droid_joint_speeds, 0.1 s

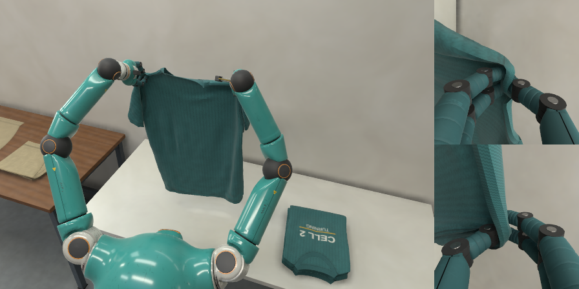R joints 131 56 -47 65 70 -93 35, 563 -188 743, 88 12 -46, 47 -4 88, 0, tips 0 -8 146, 12 4 148, -12 4 147. L joints 147 59 -82 62 -87 77 36, 570 175 743, 87 -14 -47, 48 3 88, 0, tips 0 4 147, 12 -7 147, -12 -6 148. Torso joints 479. Base. Camera -596 -262 1319, 80 10 -60, 14 -99 2

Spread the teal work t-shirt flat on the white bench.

[0.00, 0.01, 0.00, 0.01, 0.00, 0.00, 0.00, 1.00, 0.000, 0.000, 0.000, 0.000, 0.000, 0.000, 0.000, 0.000, 0.000, 0.01, 0.00, 0.00, 0.01, 0.00, 0.00, 0.01, 1.00, 0.000, 0.000, 0.000, 0.000, 0.000, 0.000, 0.000, 0.000, 0.000, 0.000, -0.031, -0.165, 0.23]
